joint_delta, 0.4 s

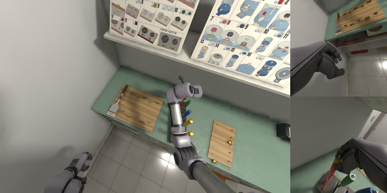R joints 18 -6 87 -47 -86 91, 551 -350 329, 33 -7 -94, 2 -100 8, 17, tips 14 31 124, 22 64 125, 5 62 124, -12 42 56, -28 41 51. L joints -50 28 132 10 -55 20, 195 337 214, -21 0 -98, -98 4 21, 26, tips 15 -26 124, 22 -68 126, 5 -68 126, -11 -40 66, -27 -38 59. Torso joints 761. Base. Camera 221 -7 993, 44 -5 -90, -11 -99 0

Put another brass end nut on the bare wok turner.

R639486269451302825485t502513496i499493498m500495498r500500500l500500500 L499503500502501502501t500500500i500500500m500500500r500500500l500500499
